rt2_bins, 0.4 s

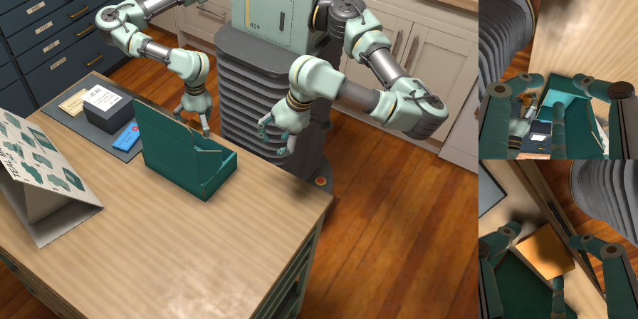R 360 -78 15, 0 0 -100, -48 88 0, 82, tips 0 -61 146, 21 12 146, -53 31 146. L 409 237 182, 9 -24 -97, 65 75 -13, 44, tips 0 30 146, 26 -15 147, -26 -15 146. Base. Camera 1082 609 1031, -51 -38 -77, -58 81 -1

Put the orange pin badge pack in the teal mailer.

0 128 128 128 128 128 128 172 128 145 128 120 124 129 142 119 128 128 128 128 128 128 128 174 128 128 128 128 128 128 128 128 128 128 128 128
